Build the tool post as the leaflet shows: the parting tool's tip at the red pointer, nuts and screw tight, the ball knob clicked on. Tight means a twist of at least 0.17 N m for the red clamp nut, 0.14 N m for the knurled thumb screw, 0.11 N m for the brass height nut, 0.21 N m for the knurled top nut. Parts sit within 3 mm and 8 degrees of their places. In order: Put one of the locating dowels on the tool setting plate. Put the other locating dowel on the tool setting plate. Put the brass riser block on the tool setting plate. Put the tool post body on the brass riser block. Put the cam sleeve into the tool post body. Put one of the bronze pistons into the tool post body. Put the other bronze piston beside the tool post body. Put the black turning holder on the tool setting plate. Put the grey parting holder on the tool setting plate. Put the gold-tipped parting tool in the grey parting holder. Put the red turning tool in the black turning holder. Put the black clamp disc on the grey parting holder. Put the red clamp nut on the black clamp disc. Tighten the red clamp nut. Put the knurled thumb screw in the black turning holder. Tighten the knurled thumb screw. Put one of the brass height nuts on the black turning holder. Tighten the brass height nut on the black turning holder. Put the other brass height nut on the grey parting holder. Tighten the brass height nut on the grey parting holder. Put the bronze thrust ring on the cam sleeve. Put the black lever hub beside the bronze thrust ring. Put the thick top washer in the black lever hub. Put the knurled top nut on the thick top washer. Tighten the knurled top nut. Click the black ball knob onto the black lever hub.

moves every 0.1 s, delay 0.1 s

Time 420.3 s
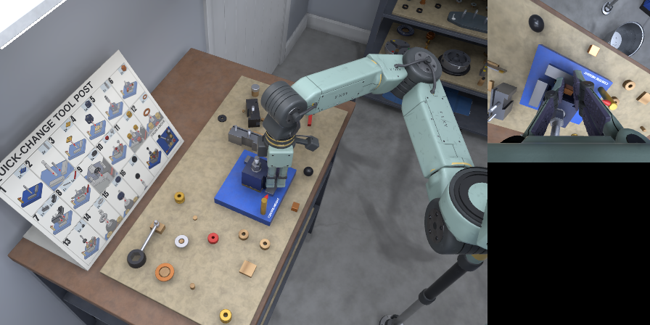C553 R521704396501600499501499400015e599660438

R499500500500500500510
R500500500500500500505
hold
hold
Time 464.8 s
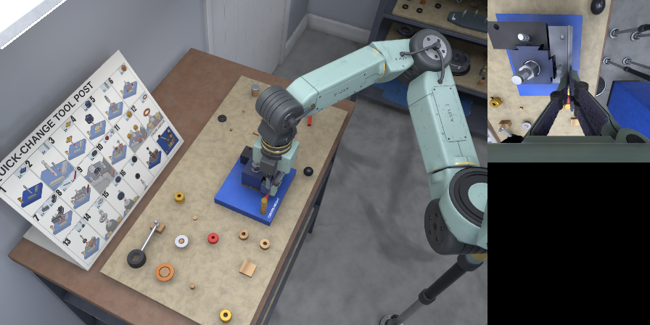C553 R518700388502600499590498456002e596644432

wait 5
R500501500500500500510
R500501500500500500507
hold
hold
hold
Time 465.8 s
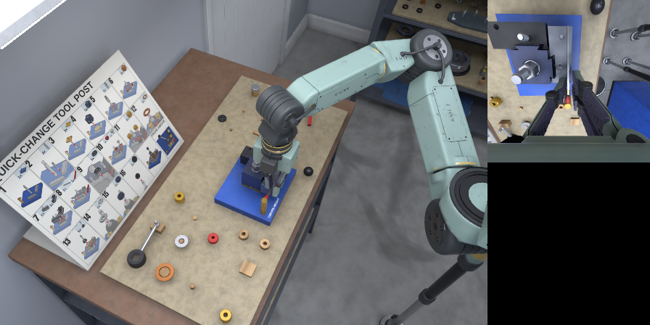C553 R518700388502600499590498456012e596644432

hold
R499494500
R500487501
R501477503e502495498
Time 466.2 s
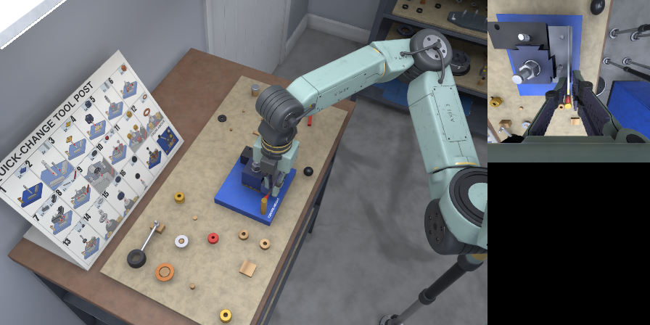C553 R518699388502600499590498456012e596643432

R503473508500499500511
R507483520500498500500
R512497532500497500500
R516507542500496500500
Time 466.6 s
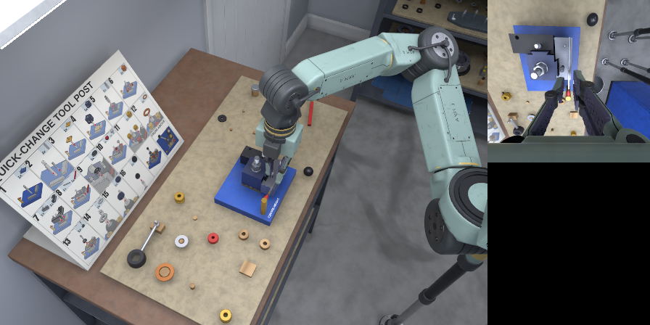C553 R520690392502600499591498458019e600642432

R518512546500496500500
R518513547500496500500e529521508
R517513547500496500500
R517514547501496500500
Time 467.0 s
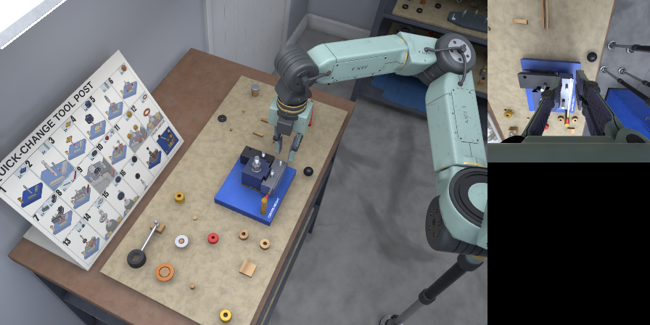C553 R528694411501600499593498463024e613649435

R518514546501496500500
R518513547501496500500
R517513548501496500500e522499496
R517513547501496500500e520496495
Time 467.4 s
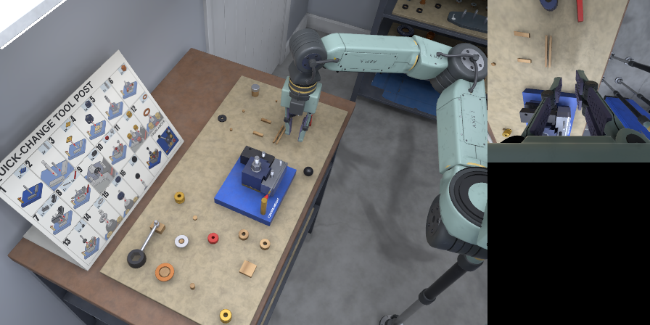C553 R536700432501600499595499469024e624656436

R517512545501496500500
R518513547501496500500
R517513547501496500500
R517513546501496501500
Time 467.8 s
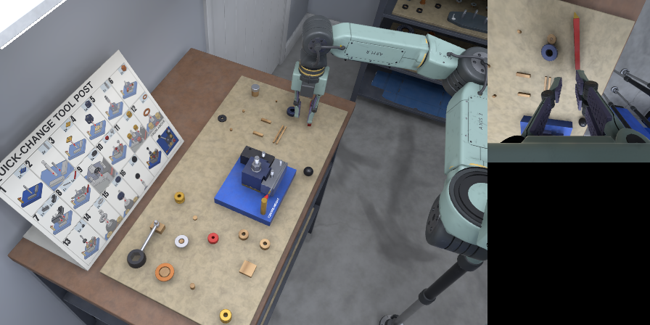C553 R544705453501600499597499475024e631657434

R516512544501496501500
R513511535501497500500
R508508523
R503505511501499500500
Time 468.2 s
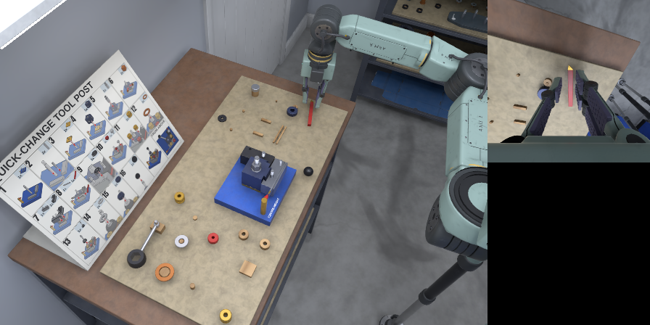C553 R552711471500600499598499481024e633662435

hold
R500501500
hold
hold
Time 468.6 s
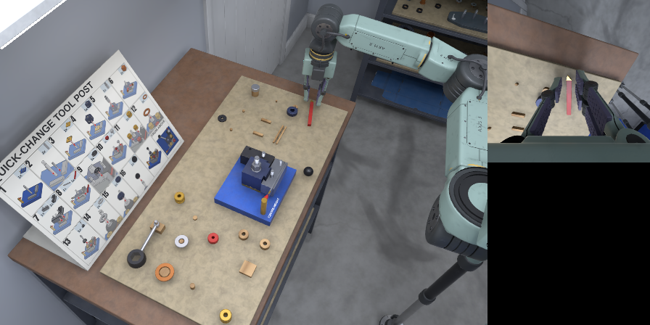C553 R553712474501600500598500482024e633662435

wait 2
R500501500
R500504500
R500507500
R500509500
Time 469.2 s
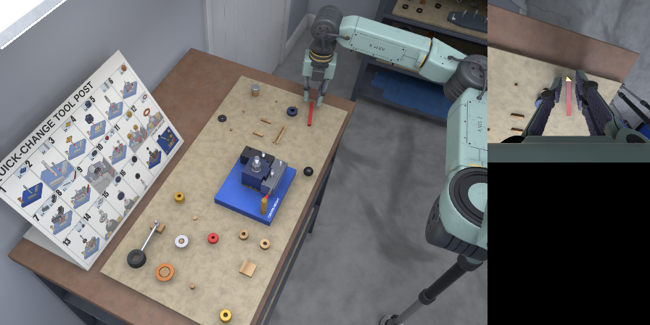C553 R553714474501600500598499481024e633663435

R500507500
R500505500
hold
hold
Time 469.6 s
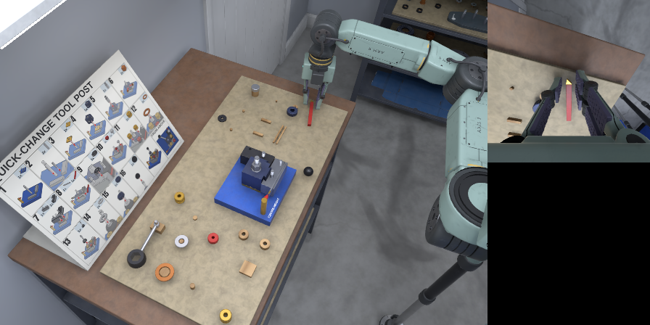C553 R553716474501600500598500481024e634664435

R500500500500500500476
hold
hold
hold
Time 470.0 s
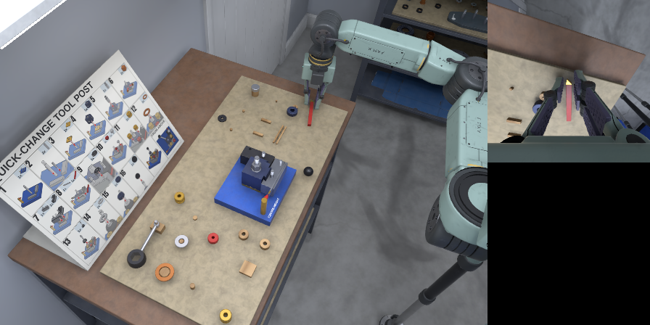C553 R553716474500600500598500481014e634664435

hold
hold
hold
hold
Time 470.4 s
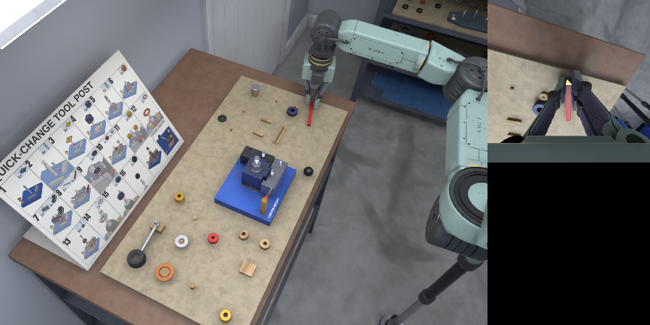C553 R553716474500600500598500482009e634664435

hold
hold
R500493500
R499486499500499500500
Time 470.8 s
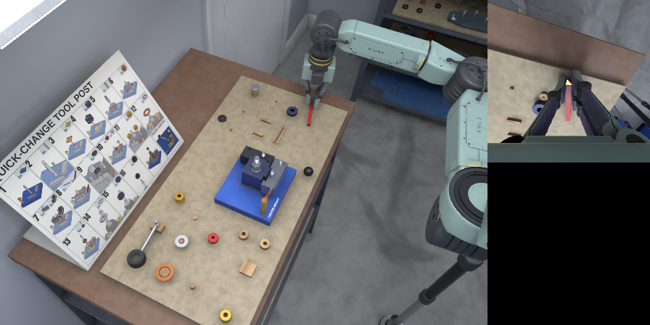C553 R553716474501600500598500482009e634664435

R494479494500495500500
R487476487500490500500
R476479475500482499500
R467484466499474500500
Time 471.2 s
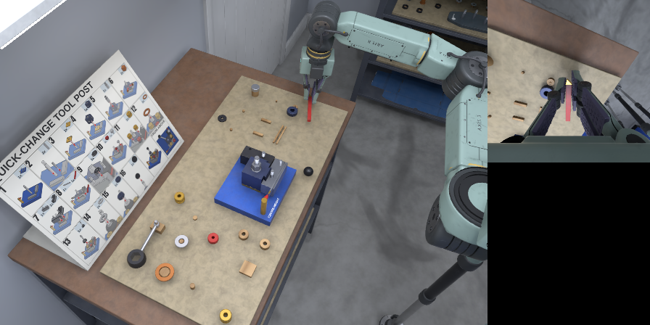C553 R549707470501600501600499492009e632660435

R462487461500470500500e472498505
R462488461500471500500
R463488461499471500500
R462487460499470500500
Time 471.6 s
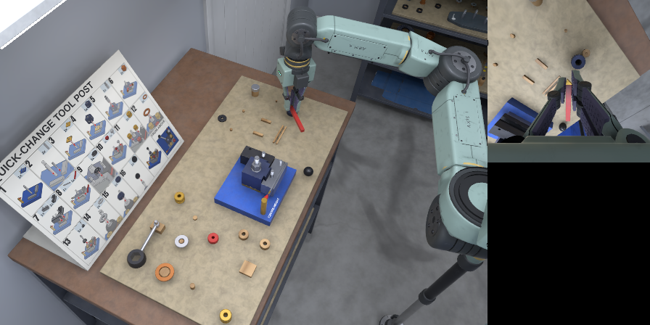C553 R530701451501600501591499541009e617657437

R463487462500471500500e466488498
R462488461500470500500e466481494
R463488461500471501500
R464489463499472501500
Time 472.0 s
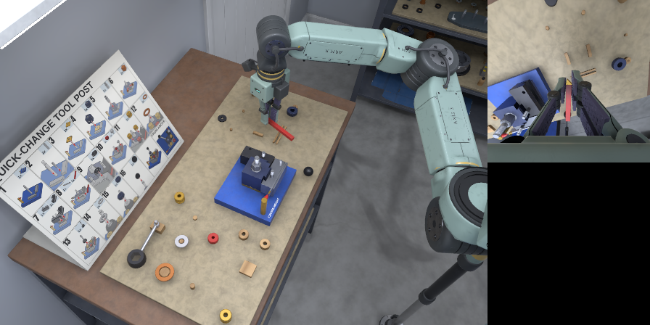C553 R515696436501600501568498573009e605653436

R469495469499476500500
R477504476500482500500
R486515485500489501500
R493523493500495501500
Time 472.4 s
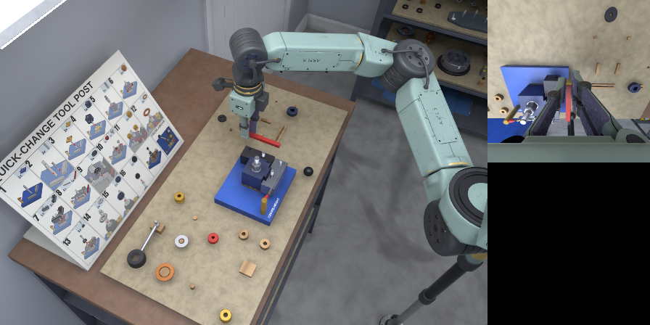C553 R502695424500600501541499591009e591652434

R498523498500498500500
R500519500
R500511500
R500505500
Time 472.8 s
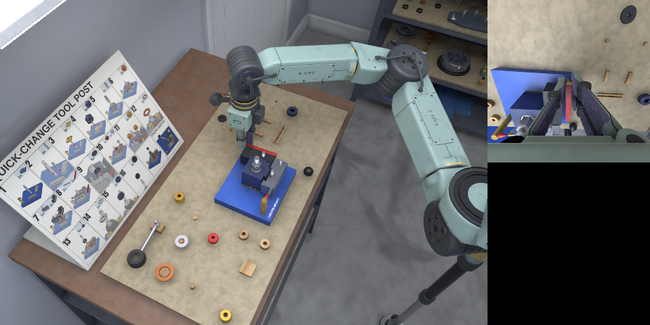C553 R502705423500600501538499593009e590656435

hold
hold
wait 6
R499500500499499500500
R499500499
